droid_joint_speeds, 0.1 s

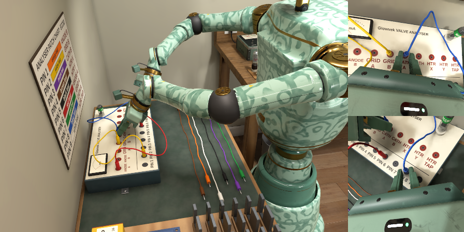R joints 87 43 -92 96 87 -51 25, 595 -133 88, 44 43 -79, 71 -71 1, 17. L joints 89 6 -94 64 70 -70 82, 677 -1 87, 61 -9 -79, -13 -99 1, 17. Torso joints 326. Base. Camera 576 848 699, -9 -82 -56, -99 15 -6

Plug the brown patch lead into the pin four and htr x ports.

[0.10, 0.19, 0.02, 0.25, 0.07, -0.10, 0.08, 0.84, 0.20, 0.14, -0.16, 0.40, 0.15, -0.14, 0.30, 0.84, 0.004, 0.000, 0.000, 0.00]
